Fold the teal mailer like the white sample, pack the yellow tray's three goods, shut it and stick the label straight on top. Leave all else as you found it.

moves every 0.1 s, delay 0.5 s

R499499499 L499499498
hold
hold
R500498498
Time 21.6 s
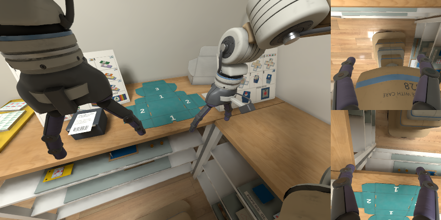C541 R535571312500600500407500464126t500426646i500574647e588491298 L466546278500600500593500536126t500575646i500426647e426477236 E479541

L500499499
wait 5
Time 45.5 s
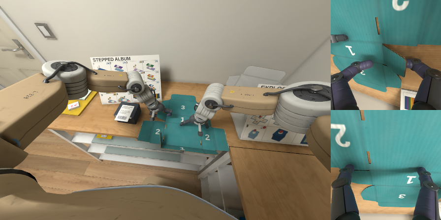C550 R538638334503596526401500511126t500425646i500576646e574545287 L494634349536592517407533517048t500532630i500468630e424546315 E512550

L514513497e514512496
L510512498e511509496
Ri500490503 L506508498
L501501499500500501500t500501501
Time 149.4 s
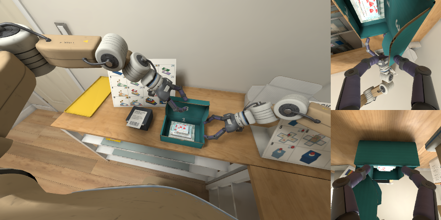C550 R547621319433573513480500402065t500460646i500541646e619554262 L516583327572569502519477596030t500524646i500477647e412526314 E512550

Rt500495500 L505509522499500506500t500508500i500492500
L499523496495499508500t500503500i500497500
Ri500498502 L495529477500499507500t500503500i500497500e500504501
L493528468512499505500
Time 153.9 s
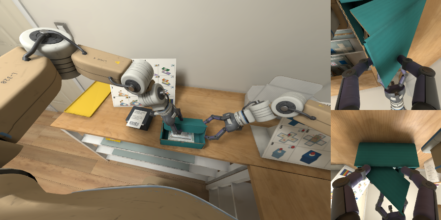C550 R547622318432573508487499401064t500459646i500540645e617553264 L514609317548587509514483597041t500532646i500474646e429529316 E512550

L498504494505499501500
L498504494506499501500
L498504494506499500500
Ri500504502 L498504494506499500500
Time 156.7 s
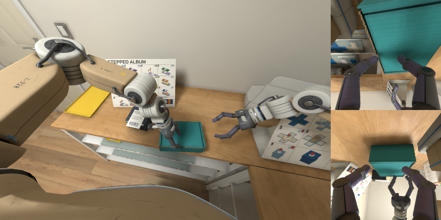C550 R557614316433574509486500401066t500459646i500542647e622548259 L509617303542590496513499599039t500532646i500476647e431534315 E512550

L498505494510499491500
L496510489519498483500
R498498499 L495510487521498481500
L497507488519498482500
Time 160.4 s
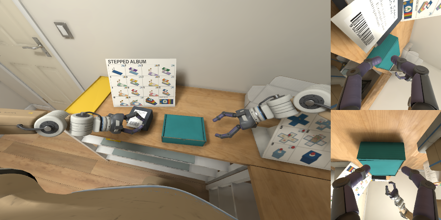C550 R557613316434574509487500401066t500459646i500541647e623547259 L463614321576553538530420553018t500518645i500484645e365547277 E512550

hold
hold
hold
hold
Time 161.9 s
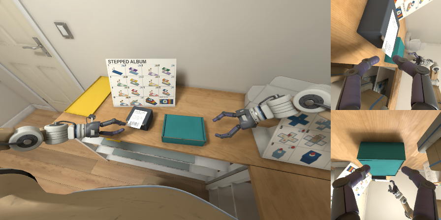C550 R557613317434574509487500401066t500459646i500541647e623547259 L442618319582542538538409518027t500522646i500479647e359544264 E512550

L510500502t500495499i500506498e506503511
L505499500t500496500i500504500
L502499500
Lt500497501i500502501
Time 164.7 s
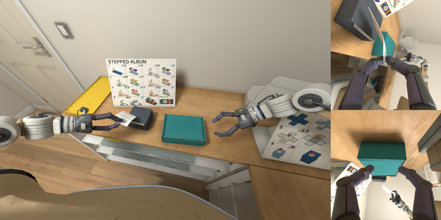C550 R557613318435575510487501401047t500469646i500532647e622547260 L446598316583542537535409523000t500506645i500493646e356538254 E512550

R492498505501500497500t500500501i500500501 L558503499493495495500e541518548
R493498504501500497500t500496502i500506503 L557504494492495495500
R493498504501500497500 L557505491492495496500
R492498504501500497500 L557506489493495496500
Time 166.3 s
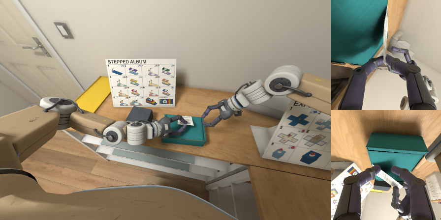C550 R544612327451586512489507401021t500481646i500519647e609542274 L519612318583536541506419559000t500506645i500493646e406572302 E512550

hold
hold
hold
L499499499
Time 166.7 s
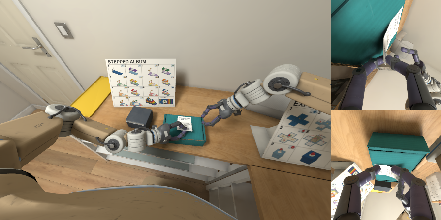C550 R544612327451586512489508401021t500481646i500519647e608542274 L519618315584536541506419559000t500506645i500493646e406577299 E512550

L498499499
hold
hold
hold
R492500503504500500500 L499499497
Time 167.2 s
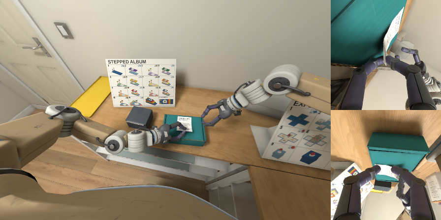C550 R544612327451586512489508401021t500481646i500519647e608542274 L518618315583536541506419559000t500506645i500493646e406577299 E512550

R484502508509500500500 L499499496
R478505512510500500500 L499499496
R473506515510500500500 L499498497t500492496i500510496
R470507517510500500500 L499498498
R471507516510500501500
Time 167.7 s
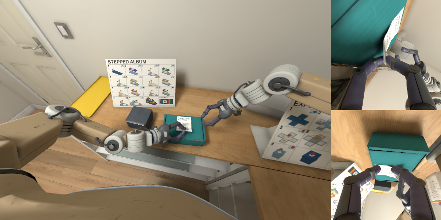C550 R544612327451586512489508401021t500481646i500519647e608542274 L518618315583536541506419559000t500506645i500493646e406577299 E512550

R476511510507500500500
R483514503
R491514500
R497511499
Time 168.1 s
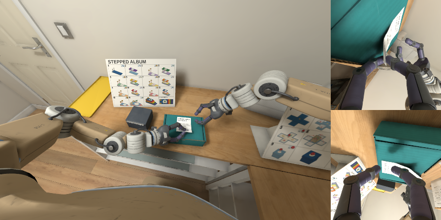C550 R535615333451584523490521403021t500481646i500519647e605546276 L518618314583537541506419559000t500506645i500493646e406578299 E512550

R501511499
R501512500i500506504
R502511501i500509505 L500499499
Ri500512507
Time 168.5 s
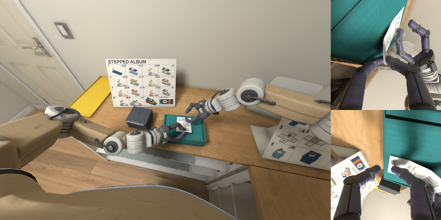C550 R524620338450581531490530405021t500481646i500519647e598551279 L518618314583537541506419559000t500506645i500493646e406578298 E512550

R503510501i500514508
Ri500516508
Ri500518509
Ri500520509
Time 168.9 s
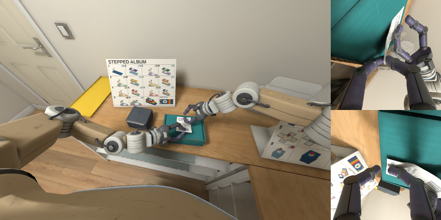C550 R523622339449581531490530405013t500481646i500511642e597553280 L518618315583536541506419559000t500506645i500493646e406578299 E512550

R502511500i500521510
Ri500523510
Ri500524510 Lt500494498i500508497
Ri500527509 L500498500t500498499i500503499
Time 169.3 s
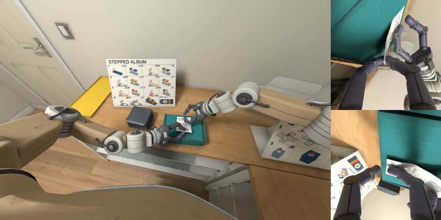C550 R523622339449581531490530405013t500481646i500511642e597553280 L518618315583536541506419559000t500506645i500493646e406578300 E512550

Ri500528509 L500497500t500501500i500499500
L500496501t500503500i500497500
Ri500529508 L500496502t500500499i500499500
Ri500530508 L500496502t500502500i500498500
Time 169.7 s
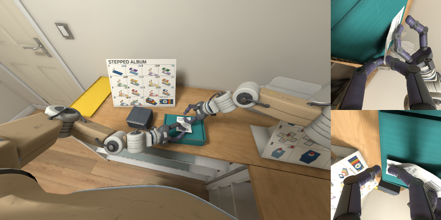C550 R523622339449580531490530405014t500481646i500511643e597553280 L518618315583536541506419559000t500506645i500493646e406578300 E512550

Ri500531508 L500496502t500506500i500494500
Ri500532508 L500496502t500511501i500488500
Ri500533508 L500496501t500506500i500491500
L499496499t500508501i500487500
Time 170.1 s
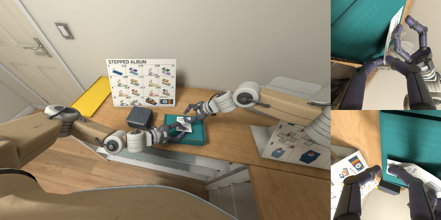C550 R523621339449580531490530405014t500481646i500512644e597552280 L518618315583536541506419559000t500507646i500492646e406577300 E512550

Ri500534507 L497496497t500506500i500489499
Ri500534507 L495495493t500507500i500488499
Ri500535507 L492494489t500506500i500490498
L490493484t500505500i500492499
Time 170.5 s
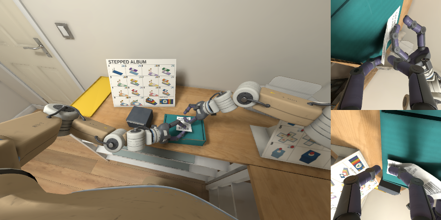C550 R523621339449580531490530405015t500481646i500513644e597552280 L518616316583537541506419559010t500513646i500486646e406576301 E512550

L488492480
Ri500534506 L480488482
L473488488i500499500e475491494
Ri500535506 L482492494i500501500
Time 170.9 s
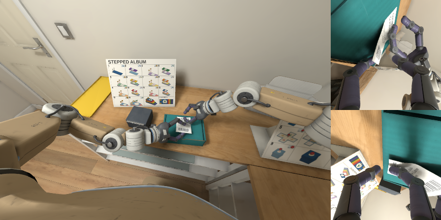C550 R523621339449580531490530405017t500481646i500515644e597552280 L517615316583536542506419558032t500522646i500474647e405576300 E512550

R502514497 Li500503500
R502514497499500499500 L500499499i500504500
Li500505500
Ri500536506 Li500505500
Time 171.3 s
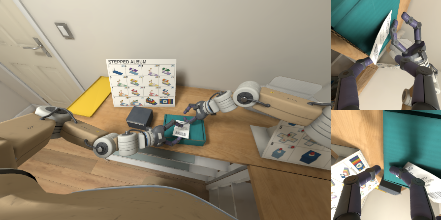C550 R523621340449580532489531405018t500481646i500515644e597552280 L511612310583536541506419558044t500527646i500467646e399576297 E512550

hold
Li500503501
hold
hold
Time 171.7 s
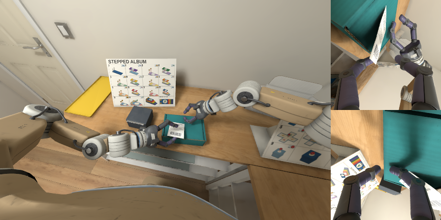C550 R523621340449580531489530405018t500481646i500515644e597552280 L507609308583536541506419559042t500527646i500468646e395574297 E512550

Ri500536506
R502511496t500491500i500546503 Lt500499500i500503500
R502500496t500479500i500561497 L500500499t500496499i500507498
R504490495t500469500i500576488 L500501498t500493498i500510497
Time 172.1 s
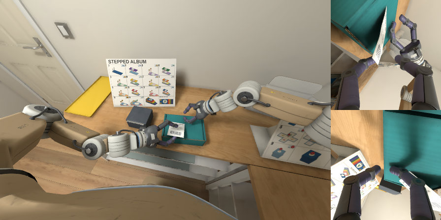C550 R523621340449580531489530405018t500481646i500515644e597552280 L507610308583536541506419559037t500527646i500473646e395574297 E512550

R509483493t500463500i500580480 L500500496t500492498i500511496
R516484492498505499500t500464499i500563474 L500500494t500497499i500504499
R523488493492520501500t500479500i500521491e513491494 Lt500498499i500504499
R527497492486533502500i500483512 L501501497t500501501i500499501
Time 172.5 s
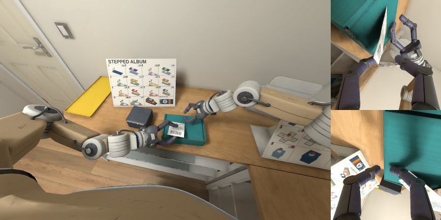C550 R523621340449580531489530405021t500479646i500516644e597552280 L507610308583536541506419559035t500527646i500475647e395574297 E512550

R528500492484538502500t500496499i500472518 L500501497t500499500i500502500
R528501492484539502500t500498499i500477514 L499501496t500501501i500498501
R528501492484540503500i500487506 L499501496t500499499i500502499
R528500492483540503500i500494503 L500501497t500501500i500498500
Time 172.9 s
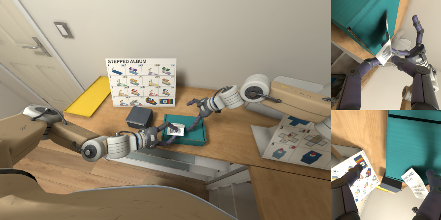C550 R527614338451581532486529405126t500436647i500598631e601548278 L506610307584537541506419559017t500519644i500485643e394575295 E512550

R528500492483540502500e495488505 L501501497t500499499i500502499
R525501493483539502500e492477508 L500500497t500499500
R521500494483540502500e487473510 Lt500494499i500506499
R515499496485536502500e484476511
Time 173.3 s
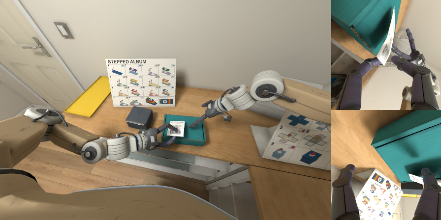C550 R540615335467588535437507423126t500425646i500580644e604547276 L506611306583537541506419559017t500519644i500486644e394576294 E512550

R507499498492520501500e489486506 Lt500495499i500505499
Re495496502 Lt500496500i500505499
hold
Lt500497500i500504500
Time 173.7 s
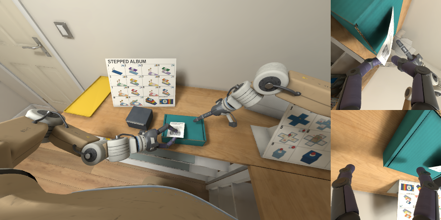C550 R552615332482595527404490472126t500426646i500574646e603542277 L506611305584537541506419559016t500519644i500486643e395576294 E512550

Lt500499500i500501501
Lt500501501i500497502
L500494502i500497502
L501488506499500501500t500500501i500498501
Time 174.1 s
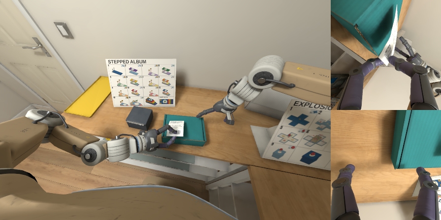C550 R557616331489598519401487508126t500426646i500574647e599536280 L506612305584536541506419559004t500513643i500492642e395577293 E512550

L506484511495500503500t500499500i500501500
L510485514493500505500t500498500i500503499
L507491509495500504500t500497499i500504498
Lt500497499i500505498
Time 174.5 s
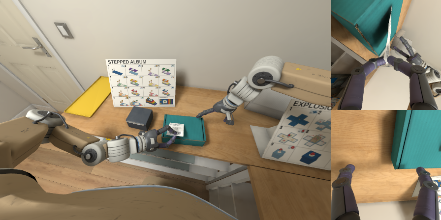C550 R557616331489598519401487507126t500426646i500574647e599536280 L506612305583536541506419559000t500511643i500494643e395577293 E512550

Lt500497499
R500498498 Lt500496499i500505499
L500499499
L500498499t500495499i500506498
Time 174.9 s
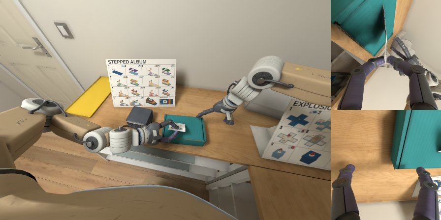C550 R556616331489598519401487507126t500426646i500574647e599536280 L509607310582542539509423563001t500510644i500493644e397568301 E512550

L500493501t500495498i500507497
L502488504
L510490509501497500500t500495498i500508497
L519495514503494500500
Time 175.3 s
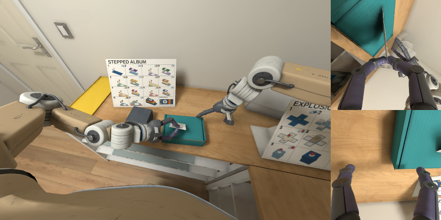C550 R557616331489598519401487507126t500426646i500574647e599536280 L509606310581544538510424565000t500509644i500495643e397565302 E512550

L524497516503493500500
L524499515503493499500t500494498
L515508508503495499500
L503518498
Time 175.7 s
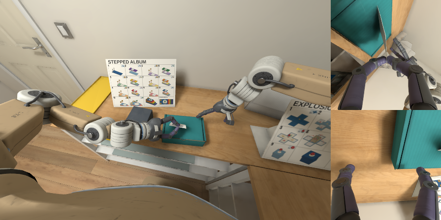C550 R557616331489598519401487507126t500426646i500574647e599536280 L509604312581544538510424565000t500508644i500495644e397563303 E512550

L498523492i500508496e504516492
L498523489500500500500
L499521488
L499517489
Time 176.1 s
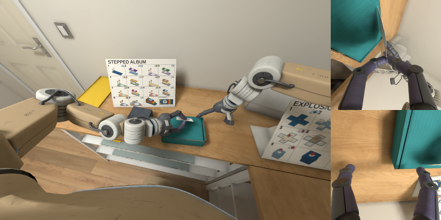C550 R556616331489598519401487507126t500426646i500574647e599536280 L518603319578542547504422562000t500508645i500495644e408566306 E512550

L499513491
L499508493
L499504496
hold
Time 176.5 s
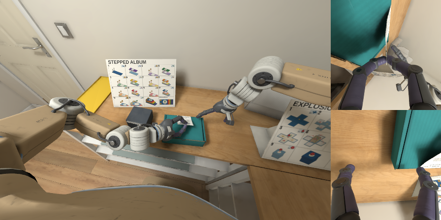C550 R557616331489598519401487507126t500426646i500574647e599536280 L519612317577541549503421562000t500508645i500495644e411574303 E512550

hold
hold
R492501499 L499498497
R484503500 L499498496
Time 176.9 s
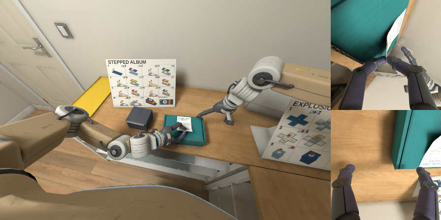C550 R557616331488598519401487507126t500426646i500574647e599536280 L519619314577541549503421562000t500508645i500495644e412579300 E512550

R477505500 L499499495
R473506500 L499499495
R471507501
R474507501 L499499498
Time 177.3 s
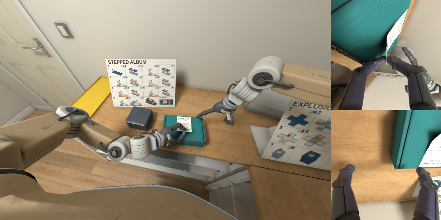C550 R556616331488598519401487507126t500426646i500574647e599536280 L519619314577541549503421562000t500508645i500495644e412579299 E512550

R484510500
R495513499
R500514498
R501512498
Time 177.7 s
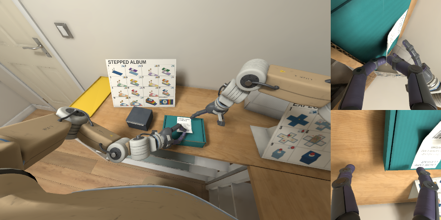C550 R547619332489598519401487507126t500426646i500574647e592538283 L519619312577541549503421562000t500508645i500495644e412580299 E512550

R500512498
R499513498i500496502
R499512498i500494503
Ri500491504
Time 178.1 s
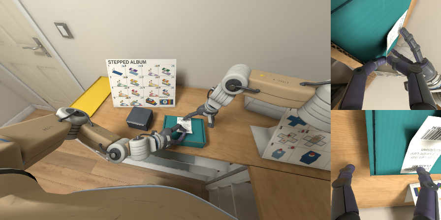C550 R540624332489598518401487507126t500426646i500574647e586541285 L519619312577541549503421562000t500508645i500495644e412580299 E512550

Ri500489505
Ri500487506
Ri500486506
Ri500485507
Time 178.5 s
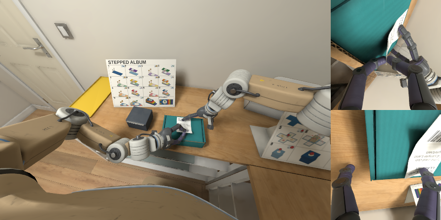C550 R540627333485597520402483507126t500426646i500580643e588544285 L518619313577541549503421562000t500508645i500495644e412580299 E512550

Ri500484507
Ri500482507
Ri500481507
Ri500481507
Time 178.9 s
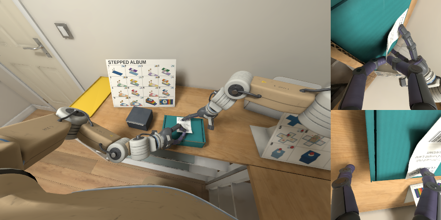C550 R540627333483597520402482507126t500426646i500581643e589545284 L518619313577541549503421562000t500508645i500495644e412580299 E512550

Ri500480507
R500510497i500479508
R500511497i500478508
R500512497i500477508
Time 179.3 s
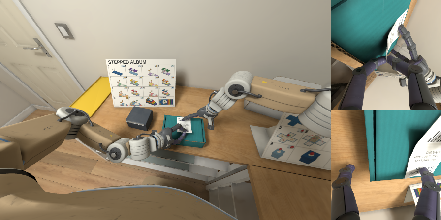C550 R540627333483596520402481506126t500426646i500579644e589545284 L519619313577541549503421562000t500508645i500495644e412580299 E512550

Ri500476508
Ri500475508
Ri500474509 Lt500495498i500506497
R500512497i500473509 L499497500t500498499i500502499
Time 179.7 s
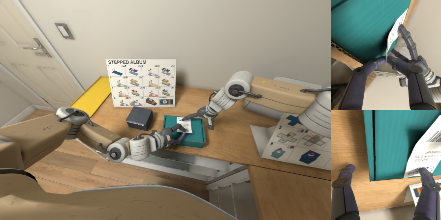C550 R540627333482596520402481506126t500426646i500579644e589545284 L519619313577541549503421562000t500508645i500495644e412580300 E512550

Ri500472509 L499496501t500501500i500499500
Ri500471509 L499496501t500503500i500497500
Ri500470509 L499496502t500501500i500499500
R500512497i500470509 L499497502t500503500i500498500
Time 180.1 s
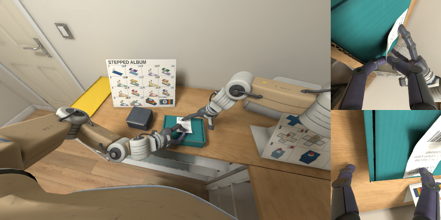C550 R540627333481596520402480506126t500426646i500579644e590545284 L519619313577541549503421562000t500508645i500495644e412580300 E512550

Ri500469509 L499497501t500506500i500493500
Ri500468509 L499496501t500508501i500488501
Ri500468509 L499496501i500488502
Ri500467509 L498496500t500506501i500486502
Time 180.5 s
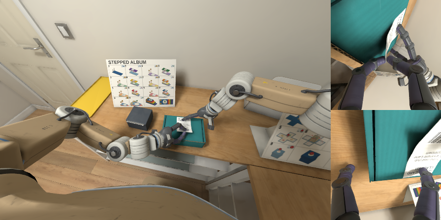C550 R540627333481596520402479506126t500426646i500578645e590545284 L519618314577541549503421562000t500510645i500493644e412580300 E512550

Ri500466508 L497496498t500507500i500486501
L496496494i500488500
Ri500465508 L493495489t500506500i500489500
L491494483i500491499
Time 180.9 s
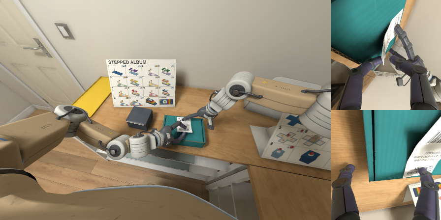C550 R540627334481596520402479506126t500426646i500578645e590545284 L518617314577541549503421562015t500517645i500485645e411579301 E512550

Ri500464509 L488491479
L481487478
Ri500463509 L474488486i500503500
L483492494i500507500
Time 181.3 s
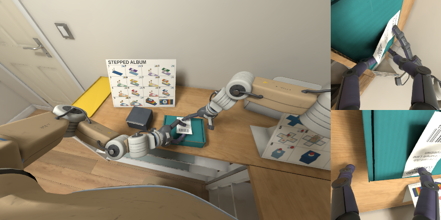C550 R539627333480596520402479506126t500426646i500577645e590545284 L517616314576541550502421561034t500524646i500473647e411578300 E512550

Ri500462508 Le497498501
L500499500i500504500
hold
R503511497i500461508 L498499500501501501500
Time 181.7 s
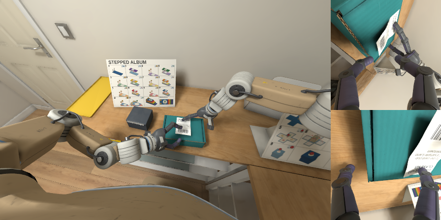C550 R539627333481596520402479506126t500426646i500577645e590545284 L511612308577541549503421562045t500527646i500466646e406580298 E512550

R503501496498502491500 L489498504507507505500
R504490494498503491500i500461508 L478496509513513511500
R503485489 L466494514516515513500
R502486483i500473504 L460493515516516514500e458442501
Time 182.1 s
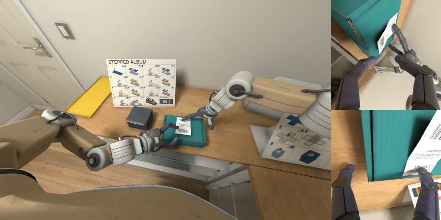C550 R539627333480596520402479505126t500426646i500576646e590545284 L508611307577541549503421562038t500527646i500473646e402580297 E512550

R500491479i500488501 L465493512516516514500e464450495
R499496479i500510499e502491500 L473494510515515513500e473466490
R499505485i500528495e500493501 L486497506509510509500e485482493
R500513493i500530493e497502501 L496499501
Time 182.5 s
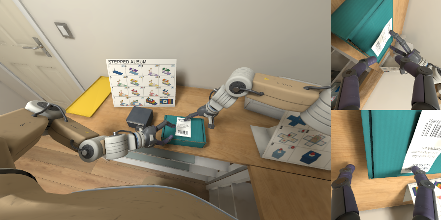C550 R540623332484597519402483508116t500426646i500558652e590543284 L501610309578543545519415549037t500527646i500473646e396572298 E512550

R501516497i500522494
R502515497i500512496
R501515498i500505498
R500515498
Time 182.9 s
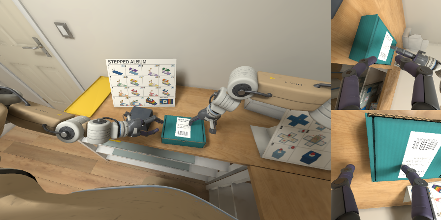C550 R539621324488597519401486508104t500426646i500547653e591539283 L487608314578549538543413523037t500527646i500473646e380552295 E512550

R499513498i500496502 L500499500
R499510498i500490505
R498509497i500487507
Ri500484508
